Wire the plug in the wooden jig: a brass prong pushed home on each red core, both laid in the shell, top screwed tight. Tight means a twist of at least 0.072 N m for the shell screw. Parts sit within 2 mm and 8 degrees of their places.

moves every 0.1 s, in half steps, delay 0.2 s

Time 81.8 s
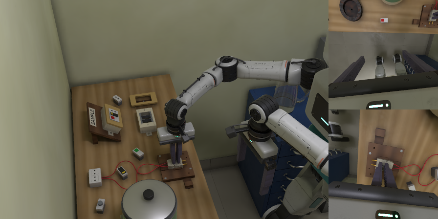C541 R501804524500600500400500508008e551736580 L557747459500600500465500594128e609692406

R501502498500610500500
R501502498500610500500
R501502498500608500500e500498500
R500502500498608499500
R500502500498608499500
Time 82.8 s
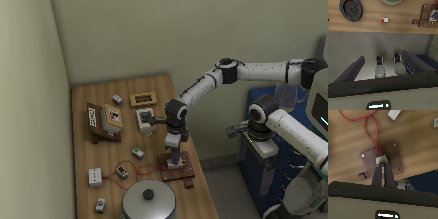C541 R501804524500600500556500583008e551738580 L557747459500600500465500594128e609692406

R500502500500610500500e502506501
R500502500500608500500
R500502500500608500500
R500502500500602500510e500500500
R500502500498564499507
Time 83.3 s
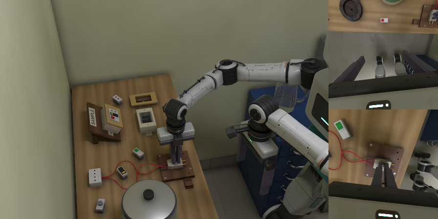C541 R501804524500600501600500494008e551740579 L557747459500600500465500594128e609692406

hold
R500502500500502500500
R500502500500492500500
R500502500500454500500
R500502500500412500500
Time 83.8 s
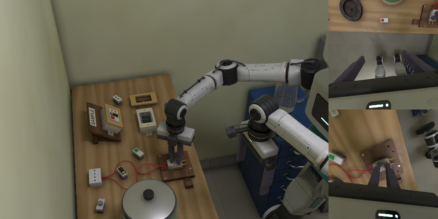C541 R501804524500600500594500467015e551740580 L557747459500600500465500594128e609692406

R500502500500394500500
R500502500500392500500
R500502500500392500500e499492502
R500502500500392500500
R497502501500392500500
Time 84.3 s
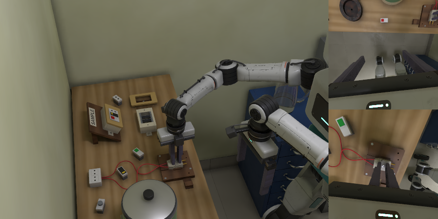C541 R501804524500600500582500558015e551739580 L557747459500600500465500594128e609692406

R497502501500392500500
R498502499502392501500e498488499
R501502498500392500500
R502502501500392500500
R501502503500392500500
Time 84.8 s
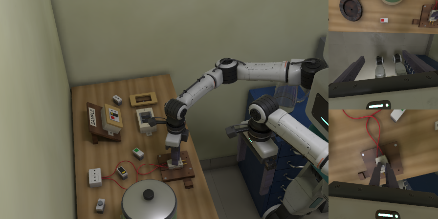C541 R501804523500600500492500600015e551737580 L557747459500600500465500594128e609692406

R500500500500392500500
R498500499500392500500
R498500499500392500500e498490499
R500500500500392500500
R500502500500392500500
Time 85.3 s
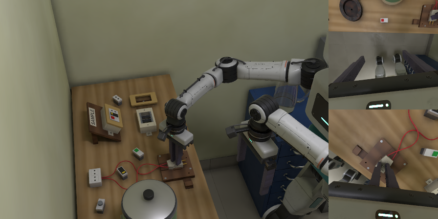C541 R501804524500600500416500554015e551736580 L557747459500600500465500594128e609692406

R500500500499392502500
R501500498499392502500
R500500500500392500500e498490499
R498500499500392500500
R498500499500394500500
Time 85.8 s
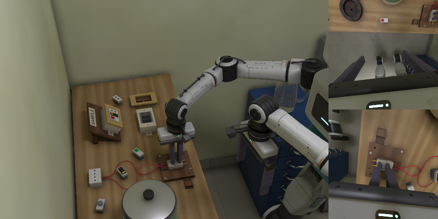C541 R501804524500600500416500446015e551735580 L557747459500600500465500594128e609692406

R500502500500394500500
R502502501500392500500
R502500501500392500500
R500500500500392500500e498490499
R500500500500392500500
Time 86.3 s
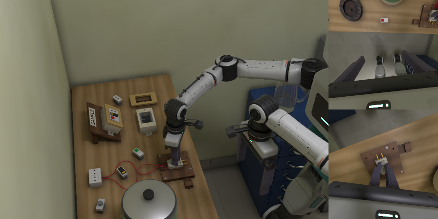C541 R501804524500600500503500400015e551735580 L557747459500600500465500594128e609692406

R500500500500400500500
R500500500500438500500
hold
hold
R500502500500500500485
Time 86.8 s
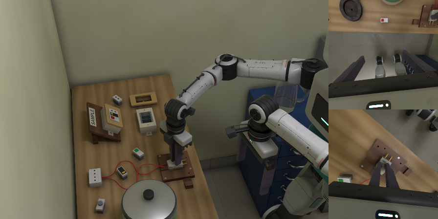C541 R501804524500600500566500425015e551734580 L557747459500600500465500594128e609692406

hold
R500500500
hold
hold
hold
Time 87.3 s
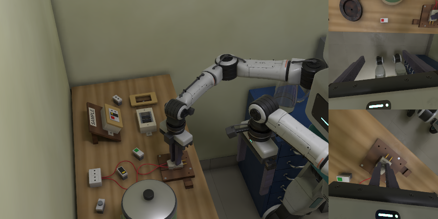C541 R501804524500600500566500425008e551734580 L557747459500600500465500594128e609692406

hold
hold
R500500500500546500500
R500500500500592500500
R498500499500608500500e502502501
R501502498500608500500
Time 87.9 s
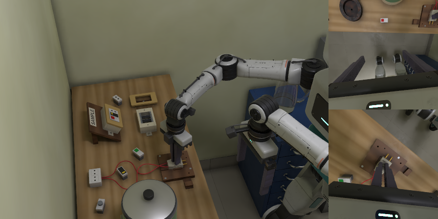C541 R501804524500600500546500411008e551734580 L557747459500600500465500594128e609692406

R501502498500608500500
R500500500500608500500e501500503
R500500500500608500500
R500500500500610500500
R500500500500610500500e500500500
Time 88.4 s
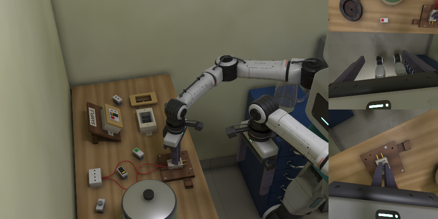C541 R501804524500600500447500415008e551735580 L557747459500600500465500594128e609692406

R500500500500608500500
R500502500500608500500
R500502500500610500500
R500500500500610500500e500500500
R500500500500608500500
